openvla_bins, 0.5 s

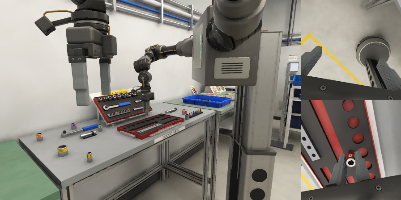R -27 67 1148, 3 98 19, -68 -12 73, 17. L -112 -13 372, 2 98 18, 9 -18 98, 110. Base. Camera 1255, -2 -98 -18

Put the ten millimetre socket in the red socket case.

55 142 70 128 116 126 18 128 128 128 128 128 128 255 128 128 128
